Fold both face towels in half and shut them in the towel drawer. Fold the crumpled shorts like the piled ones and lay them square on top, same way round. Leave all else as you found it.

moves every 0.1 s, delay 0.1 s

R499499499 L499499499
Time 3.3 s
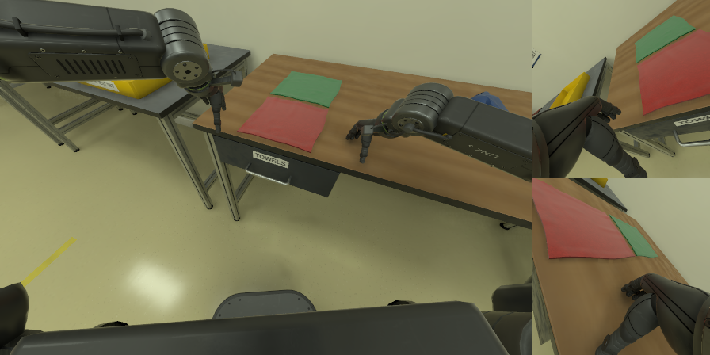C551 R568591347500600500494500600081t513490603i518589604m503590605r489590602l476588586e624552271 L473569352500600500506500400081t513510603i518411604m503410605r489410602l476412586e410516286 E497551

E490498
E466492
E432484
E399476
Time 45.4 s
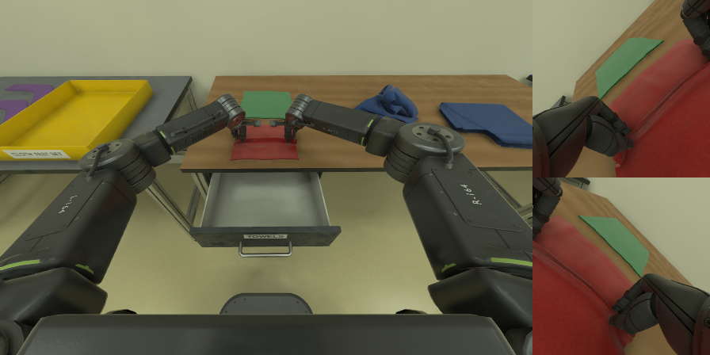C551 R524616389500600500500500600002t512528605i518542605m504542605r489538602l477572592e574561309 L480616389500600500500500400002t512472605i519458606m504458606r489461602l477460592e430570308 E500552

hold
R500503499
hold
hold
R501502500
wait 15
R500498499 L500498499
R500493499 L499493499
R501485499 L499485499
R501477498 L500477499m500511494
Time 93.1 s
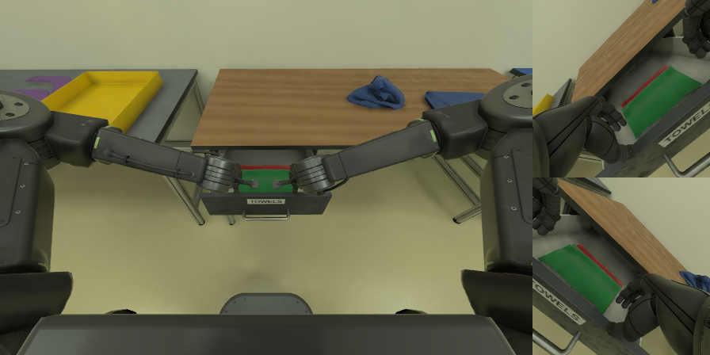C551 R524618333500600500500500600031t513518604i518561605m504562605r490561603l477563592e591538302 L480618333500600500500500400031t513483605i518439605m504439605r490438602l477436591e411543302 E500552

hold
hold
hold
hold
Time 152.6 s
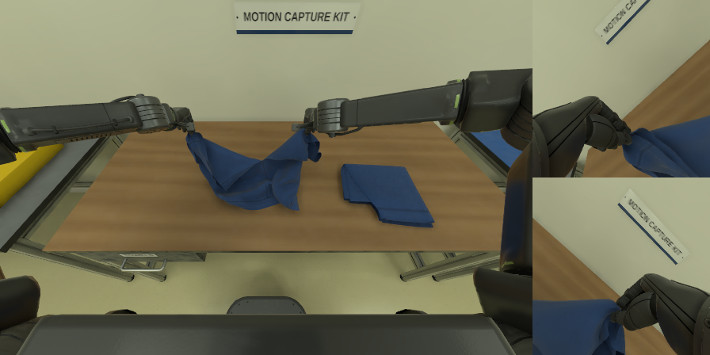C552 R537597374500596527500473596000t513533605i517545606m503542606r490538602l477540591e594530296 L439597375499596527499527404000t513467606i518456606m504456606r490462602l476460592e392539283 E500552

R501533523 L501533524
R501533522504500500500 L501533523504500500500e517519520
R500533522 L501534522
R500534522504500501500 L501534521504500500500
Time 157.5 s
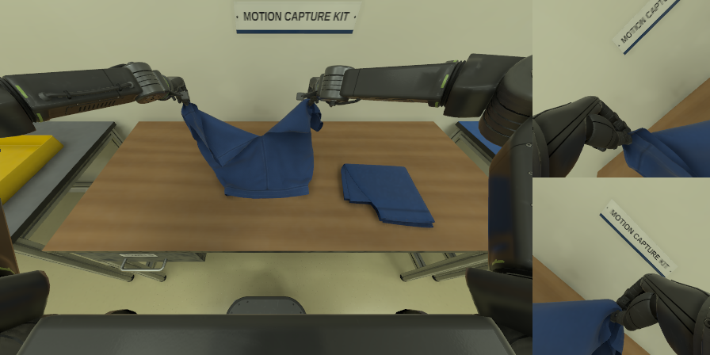C552 R541580394500592539500461592000t513533605i517545606m503542606r490538602l477540591e589530299 L434580395500592538500538408000t513467606i518456606m504456606r490462602l476460592e400534290 E500552

R500452498e495478493 L500452499
R500452498 L500452499501500500500
R500452498501500500500 L501452498
R501451498502500500500 L501451498502500500500e507483497
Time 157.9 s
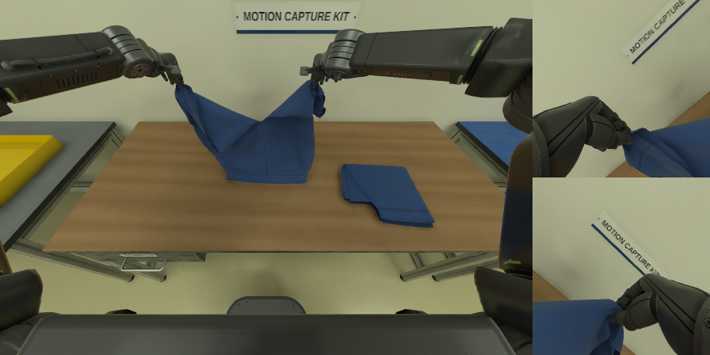C552 R541564394500592540500460592000t513533605i517545606m503542606r490538602l477540591e588522296 L434564395500592539500539408000t513467606i518456606m504456606r490462602l476460592e401528288 E500552

R501451498 L501451498e508483498
R501452498 L501451498502500500500e509484499
R501454498501500500500 L501454498e510486500
R500458498501500500500 L500458498
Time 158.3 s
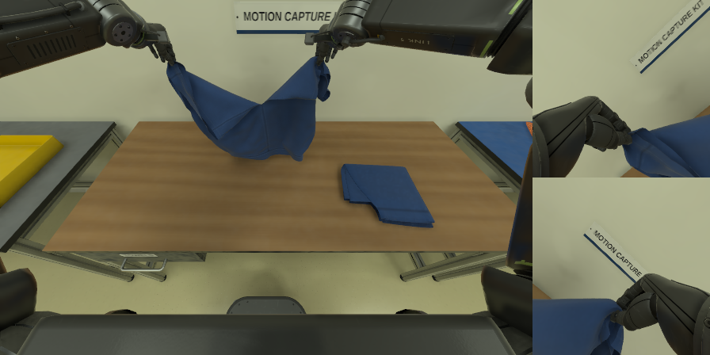C552 R541548395500591541500459591000t513533605i517545606m503542606r490538602l477540591e587516294 L434548395500591541500541409000t513467606i518456606m504456606r490462602l476460592e403522287 E500552

R500465498 L500466498501500500500
R501474498 L501474498
R501483498501500501500 L501484498
hold
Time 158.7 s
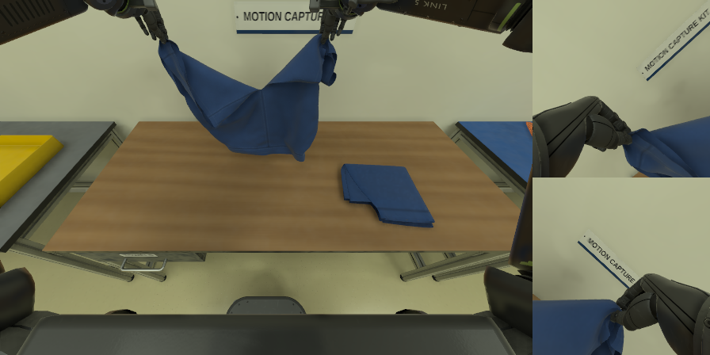C552 R541536395500591542500458591000t513533605i517545606m503542606r490538602l477540591e585513292 L434536395500591542500542409000t513467606i518456606m504456606r490462602l476460592e405519286 E500552

hold
R500499499501500500500
hold
hold
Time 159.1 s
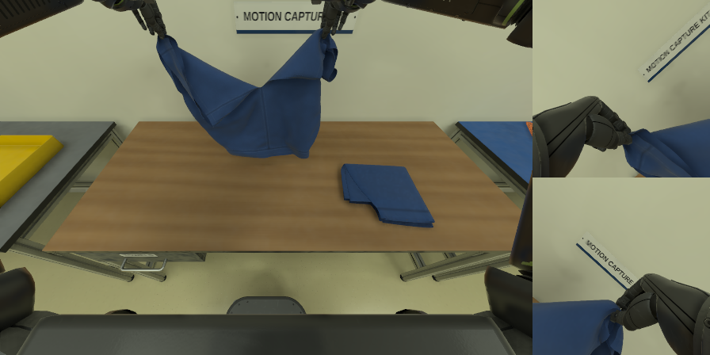C552 R541534395500590543500457590000t513533605i517545606m503542606r490538602l477540591e584512292 L434534395500591542500542409000t513467606i518456606m504456606r490462602l476460592e406518286 E500552

hold
hold
hold
R501499497
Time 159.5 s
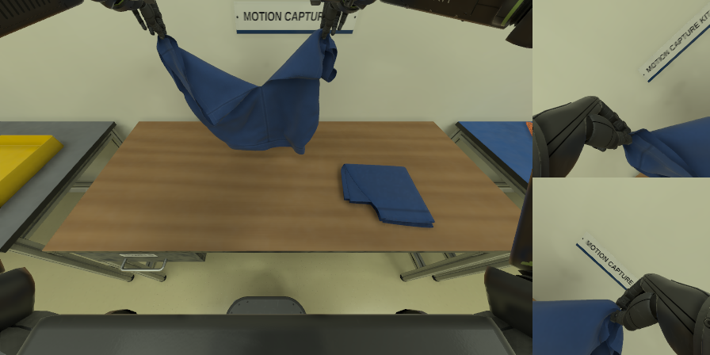C552 R541535395500590543500457590000t513533605i517545606m503542606r490538602l477540591e584513292 L434534395500591542500542409000t513467606i518456606m504456606r490462602l476460592e406518286 E500552

hold
hold
hold
hold
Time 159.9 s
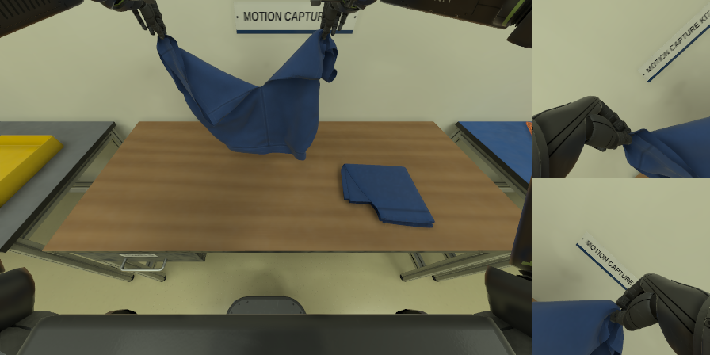C552 R541535394500590543500457590000t513533605i517545606m503542606r490538602l477540591e585512292 L434534395500591542500542409000t513467606i518456606m504456606r490462602l476460592e406518286 E500552

hold
hold
hold
hold
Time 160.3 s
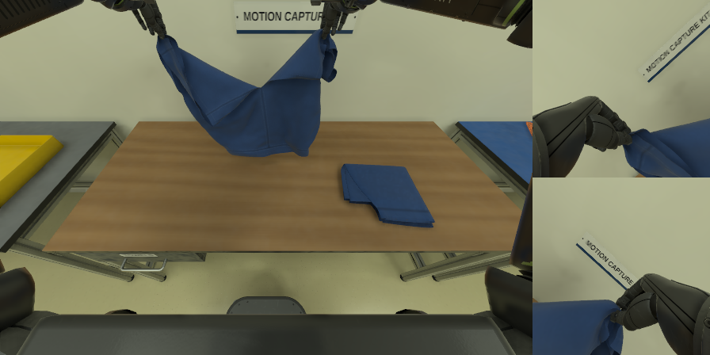C552 R541535394500590543500457590000t513533605i517545606m503542606r490538602l477540591e585512292 L434535395500591542500542409000t513467606i518456606m504456606r490462602l476460592e406518286 E500552

hold
hold
hold
hold
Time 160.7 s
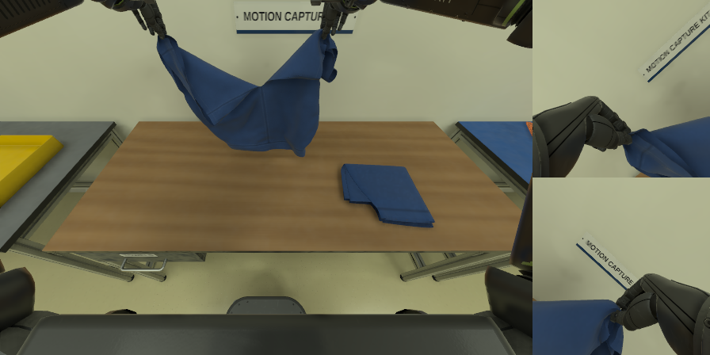C552 R541535394500590543500457590000t513533605i517545606m503542606r490538602l477540591e585512292 L434535395500591542500542409000t513467606i518456606m504456606r490462602l476460592e406518286 E500552

hold
hold
hold
hold
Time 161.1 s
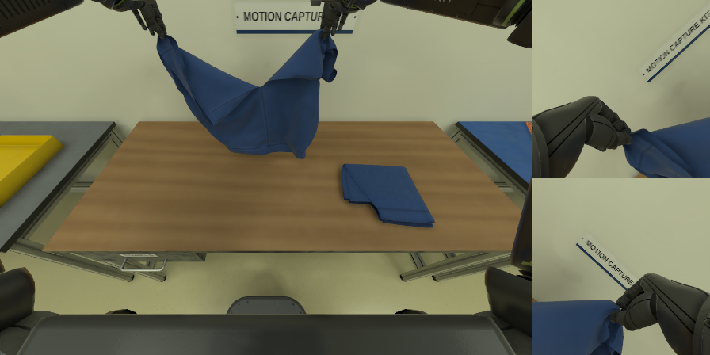C552 R541535394500590543500457590000t513533605i517545606m503542606r490538602l477540591e585512292 L434535395500591542500542409000t513467606i518456606m504456606r490462602l476460592e406518286 E500552

hold
hold
hold
hold
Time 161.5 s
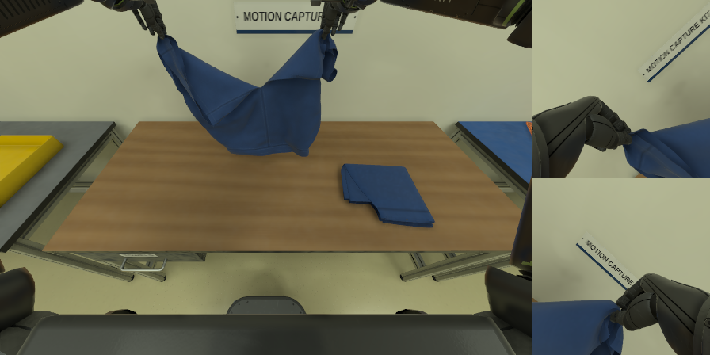C552 R541535394500590543500457590000t513533605i517545606m503542606r490538602l477540591e585512292 L434535395500591542500542409000t513467606i518456606m504456606r490462602l476460592e406518286 E500552

hold
hold
hold
hold
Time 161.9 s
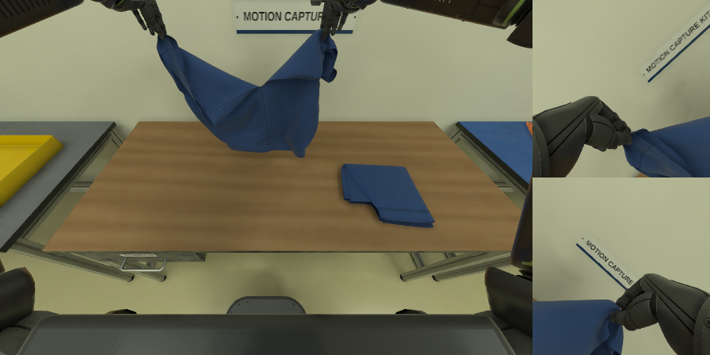C552 R541535394500590543500457590000t513533605i517545606m503542606r490538602l477540591e585512292 L434535395500591542500542409000t513467606i518456606m504456606r490462602l476460592e406518286 E500552

hold
hold
hold
hold
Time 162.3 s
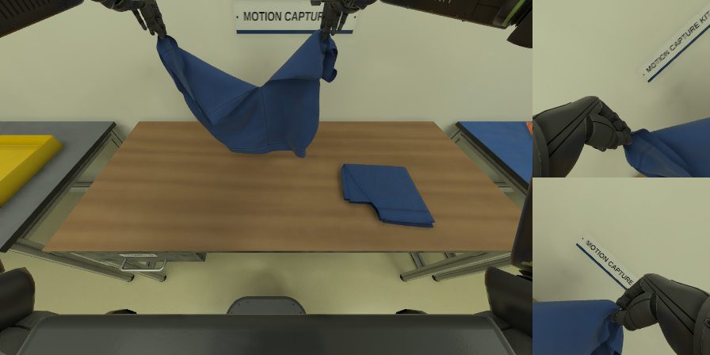C552 R541535394500590543500457590000t513533605i517545606m503542606r490538602l477540591e585512292 L434534395500591542500542409000t513467606i518456606m504456606r490462602l476460592e406518286 E500552

hold
hold
hold
hold
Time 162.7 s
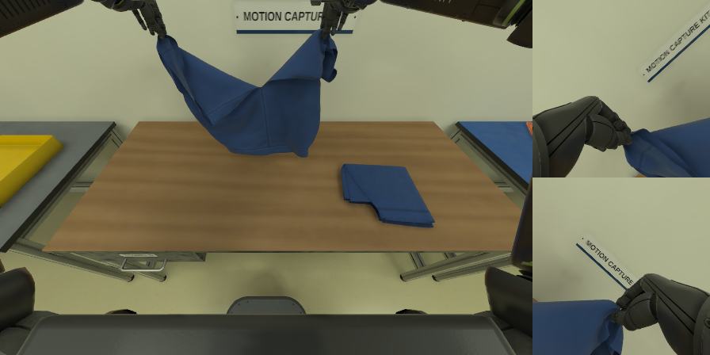C552 R541535394500590543500457590000t513533605i517545606m503542606r490538602l477540591e585512292 L434535395500591542500542409000t513467606i518456606m504456606r490462602l476460592e406518286 E500552

hold
hold
hold
hold
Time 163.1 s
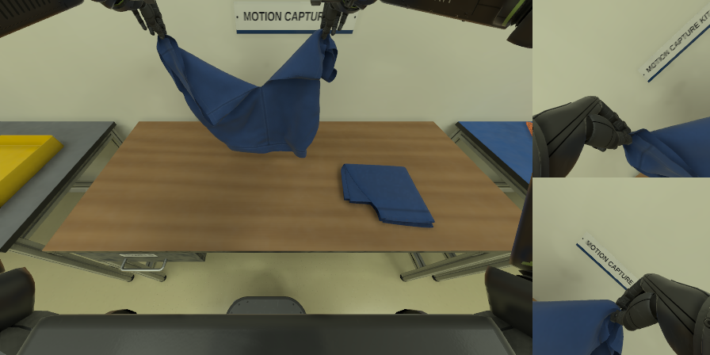C552 R541535394500590543500457590000t513533605i517545606m503542606r490538602l477540591e585512292 L434535395500591542500542409000t513467606i518456606m504456606r490462602l476460592e406518286 E500552

hold
hold
hold
hold
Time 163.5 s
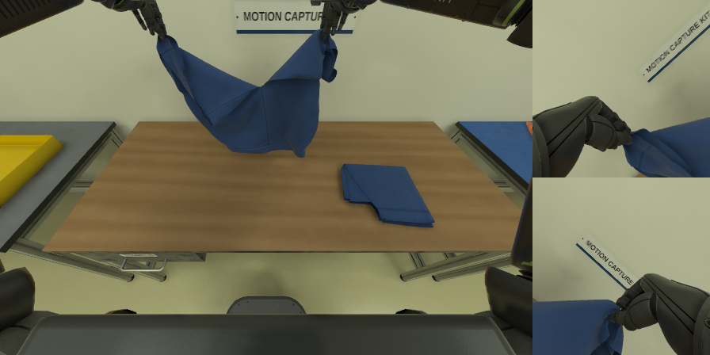C552 R541535394500590543500457590000t513533605i517545606m503542606r490538602l477540591e585512292 L434535395500591542500542409000t513467606i518456606m504456606r490462602l476460592e406518286 E500552

hold
hold
hold
hold
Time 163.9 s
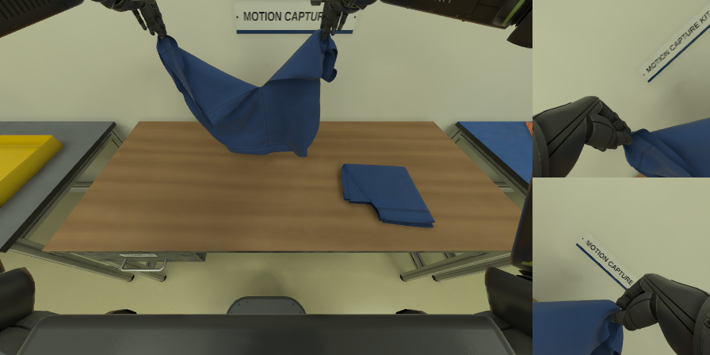C552 R541535394500590543500457590000t513533605i517545606m503542606r490538602l477540591e585512292 L434535395500591542500542409000t513467606i518456606m504456606r490462602l476460592e406518286 E500552

hold
hold
hold
hold
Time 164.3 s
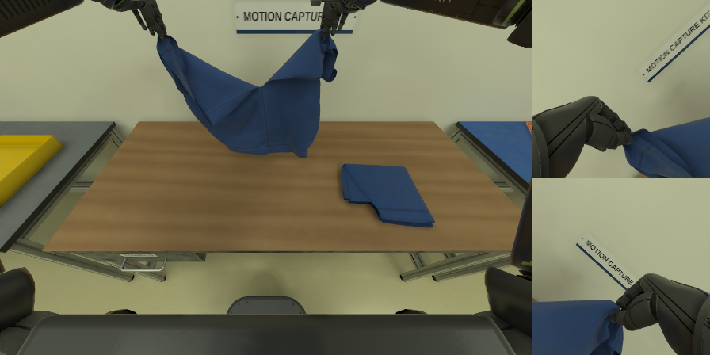C552 R541535394500590543500457590000t513533605i517545606m503542606r490538602l477540591e585512292 L434535395500591542500542409000t513467606i518456606m504456606r490462602l476460592e406518286 E500552

hold
hold
hold
hold
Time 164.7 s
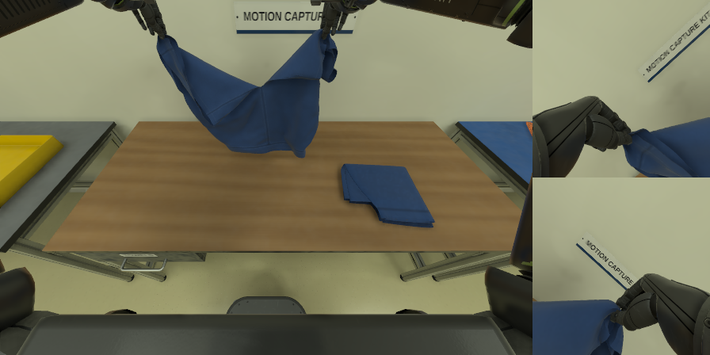C552 R541535394500590543500457590000t513533605i517545606m503542606r490538602l477540591e585512292 L434535395500591542500542409000t513467606i518456606m504456606r490462602l476460592e406518286 E500552

hold
hold
hold
hold
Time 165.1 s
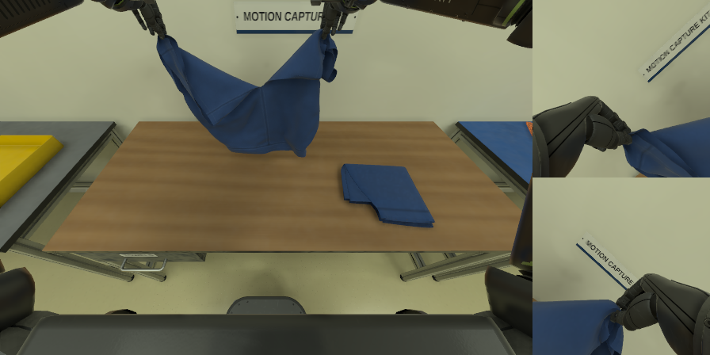C552 R541535394500590543500457590000t513533605i517545606m503542606r490538602l477540591e585512292 L434535395500591542500542409000t513467606i518456606m504456606r490462602l476460592e406518286 E500552

R501502492499500500500 L500502492
R501507485498500500500 L500507485499500500500
R501513476497501500500 L500513476498500500500
R501517470496501500500 L501517470497500500500
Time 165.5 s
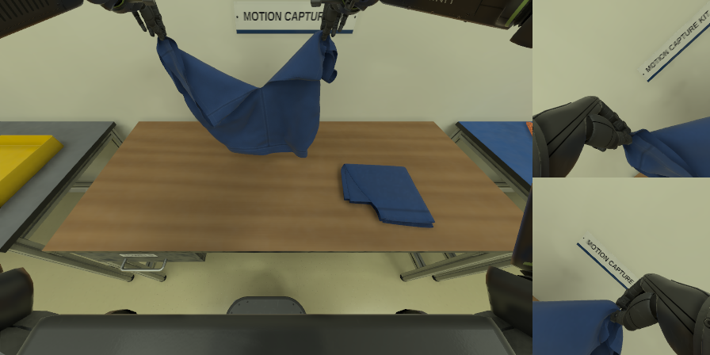C552 R541536393500591542500458591000t513533605i517545606m503542606r490538602l477540591e586512291 L434536393500591542500542409000t513467606i518456606m504456606r490462602l476460592e404518285 E500552

R501519466496500500500 L500520467496500500500e482502483
R501521466495500500500 L500522466495500500500
R501523467495500500500 L500523467495500500500
R501524469495500500500 L501525468495500500500
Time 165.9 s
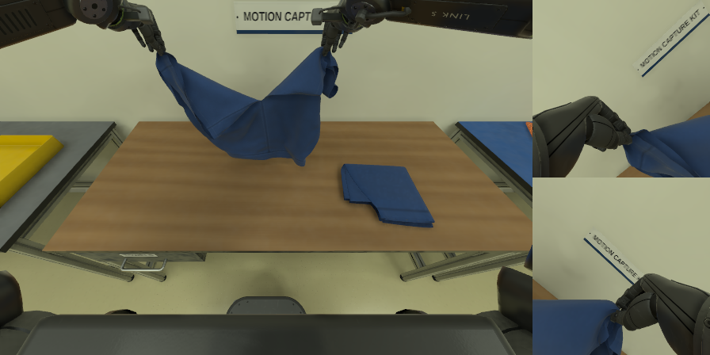C552 R541542383500592539501461592000t513533605i517545606m503542606r490538602l477540591e592512287 L434542384500592539500539408000t513467606i518456606m504456606r490462602l476460592e398519279 E500552

R500526469495500500500e512501492 L501526469495500500500
R501526470495500500500 L501526470
R500526471495500500500 L500527471496500500500
R501527471495500500500 L500528471496500500500
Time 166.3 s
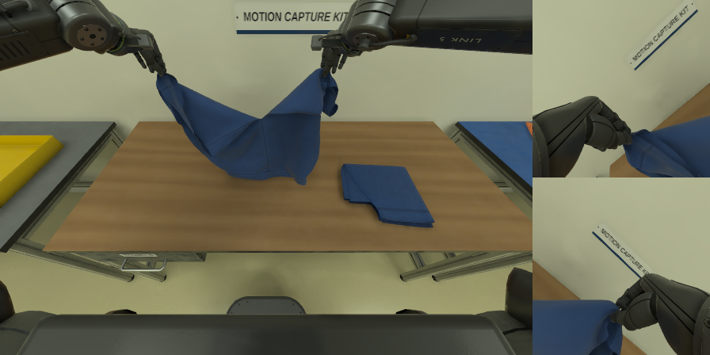C552 R541551373501594534501466594000t513533605i517545606m503542606r490538602l477540591e597512284 L434551374500594534500534406000t513467606i518456606m504456606r490462602l476460592e392522274 E500552

R501528472496500500500 L500529472495500500500
R501529473496500500500 L500529472495501500500e489510488
R500530473496500500500 L501530473496501500500e490512490
R501530474496500500500 L501530474496500500500e489517491
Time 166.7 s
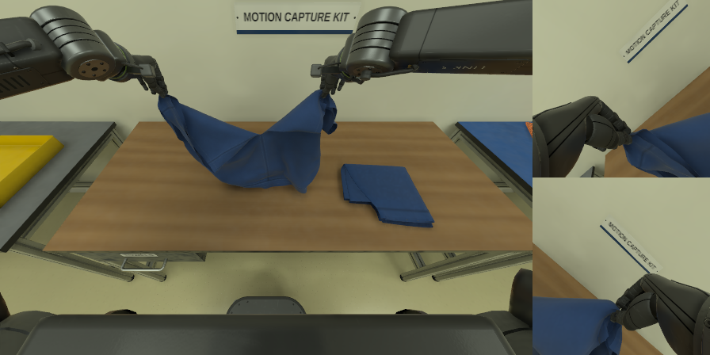C552 R541560364501595530501470595000t513533605i517545606m503542606r490538602l477540591e601514282 L434560365500595530500530405000t513467606i518456606m504456606r490462602l476460592e387527270 E500552

R500531474496500500500 L501531474496500500500e489520492
R500531474496500500500 L500531474496500500500
R500531474496500500500 L500531474496500500500
R501531474496500500500 L500531474496500500500
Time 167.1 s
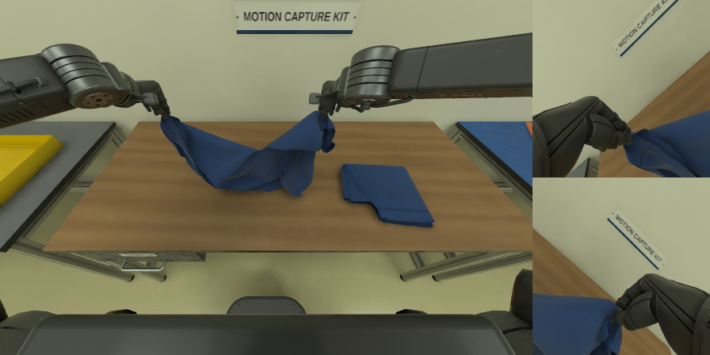C552 R541570356501597526501474597000t513533605i517545606m503542606r490538602l477540591e603517282 L434571357500597526500526403000t513467606i518456606m504456606r490462602l476460592e383533266 E500552

R501531474496500500500e505508501 L501530474496500500500
R501531474495500500500e506513503 L501530474495500500500
R500530474495500500500e508519504 L501530474495500500500e493518492
R500530474494500500500e508520505 L500530474494500500500
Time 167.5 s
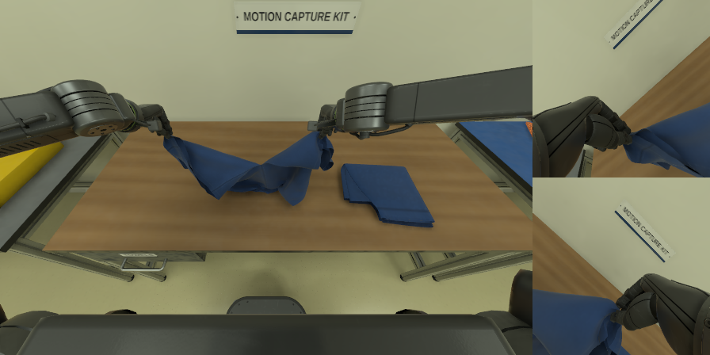C552 R541581348501598521501479598000t513533605i517545606m503542606r490538602l477540591e605520282 L434581348500598522500522402000t513467606i518456606m504456606r490462602l476460592e380538263 E500552

R501530474494500501500e506517504 L500531475494500500500
R501530474494500500500 L500530475494500500500
R501531474495500500500 L500531474495500501500
R500531475495500500500 L501530474495500500500
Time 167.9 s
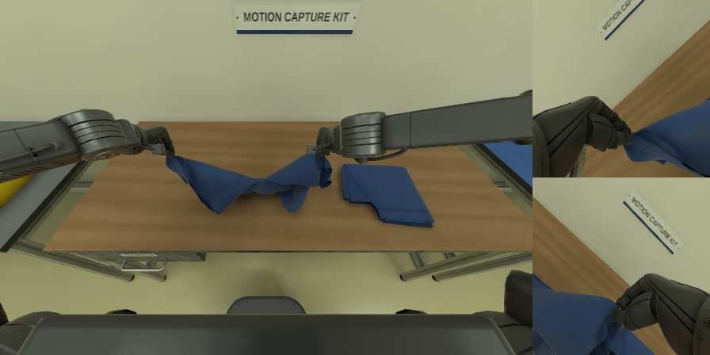C552 R541592339500599515501485599000t513533605i517545606m503542606r490538602l477540591e608527284 L434592340500599516500516401000t513466606i518456606m504456606r490462602l476460592e378543259 E500552

R500531475495500500500 L501531474495500500500e496516492
R501531475494500500500 L501531475494500500500e496515492
R501531475494500500500 L500531475494500500500
R501530475494500500500 L500530475494500500500
